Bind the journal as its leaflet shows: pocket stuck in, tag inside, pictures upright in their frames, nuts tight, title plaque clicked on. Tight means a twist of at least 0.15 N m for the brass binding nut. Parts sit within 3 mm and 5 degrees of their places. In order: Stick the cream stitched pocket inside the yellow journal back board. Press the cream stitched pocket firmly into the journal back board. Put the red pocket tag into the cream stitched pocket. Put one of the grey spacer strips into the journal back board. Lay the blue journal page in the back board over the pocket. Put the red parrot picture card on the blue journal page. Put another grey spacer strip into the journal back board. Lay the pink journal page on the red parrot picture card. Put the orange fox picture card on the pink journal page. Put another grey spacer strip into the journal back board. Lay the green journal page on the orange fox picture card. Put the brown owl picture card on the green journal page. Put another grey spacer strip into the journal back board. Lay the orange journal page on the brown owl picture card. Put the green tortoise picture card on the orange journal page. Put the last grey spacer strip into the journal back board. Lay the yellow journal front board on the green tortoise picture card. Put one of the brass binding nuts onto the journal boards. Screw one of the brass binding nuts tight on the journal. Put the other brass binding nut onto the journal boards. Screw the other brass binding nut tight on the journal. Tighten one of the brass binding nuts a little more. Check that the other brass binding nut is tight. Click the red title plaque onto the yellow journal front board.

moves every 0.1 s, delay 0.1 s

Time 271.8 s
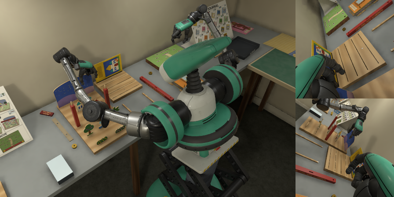C543 R544683567478597488413475458039t515509616i515584617m506543574r490540566l479539560e618702550 L417708512500600500426500432048t515496625i515410626m506457574r490459566l479461560e441695438

hold
hold
R500499499 B498505500
B496513500
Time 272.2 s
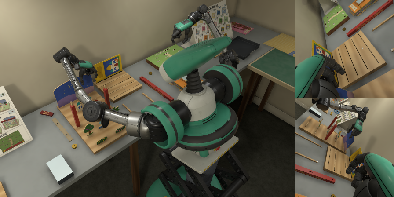C543 R544683568477597489413474457039t515509616i515584617m506543574r490540566l479539560e618702550 L417708512500600500427500432048t515496625i515410626m506457574r490459566l479461560e441695438

B493524500
B490533500
L498500497500500500500 B486542500
B484548500
